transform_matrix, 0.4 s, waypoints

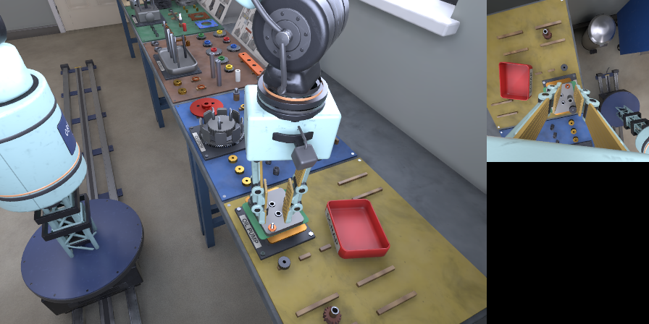R 540 -642 123, -1 2 -100, -94 35 1, 35. Camera 344 -944 584, 29 66 -69, 92 -40 0
matrix: -0.350 -0.937 -0.007 0.540 -0.937 0.350 0.017 -0.642 -0.013 0.013 -1.000 0.123; gripper: 0.035

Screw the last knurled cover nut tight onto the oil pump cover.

matrix: -0.005 -1.000 -0.003 0.539 -1.000 0.005 -0.003 -0.696 0.003 0.003 -1.000 0.074
